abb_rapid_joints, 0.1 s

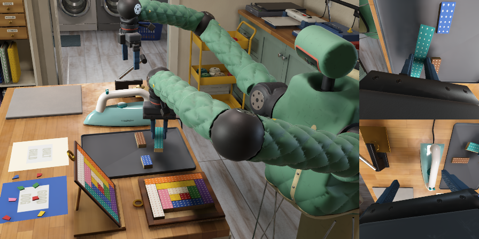R joints 8 107 17 113 -64 105 -152, 527 -568 1135, 0 0 -100, 0 100 0, 110. L joints 112 3 -94 104 110 -81 -17, 540 -271 962, 1 -1 -100, 90 -43 1, 28. Torso joints 478. Camera 1069 862 1669, -42 -78 -46, -89 46 3
T_ROB_R: MoveAbsJ [7.9,107.4,17.2,113.0,-63.7,105.1,-152.0], vmax, fine, tool0;
T_ROB_R: g_MoveTo 110.0;
T_ROB_L: MoveAbsJ [112.4,3.0,-94.2,104.0,110.3,-81.4,-16.6], vmax, fine, tool0;
T_ROB_L: g_MoveTo 28.4;
Set_torso [477.5];

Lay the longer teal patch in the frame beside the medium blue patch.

T_ROB_R: MoveAbsJ [8.0,107.3,17.2,113.0,-63.7,105.1,-152.0], vmax, fine, tool0;
T_ROB_L: MoveAbsJ [111.9,8.0,-93.5,107.6,109.9,-83.1,-27.2], vmax, fine, tool0;
T_ROB_L: g_MoveTo 19.4;
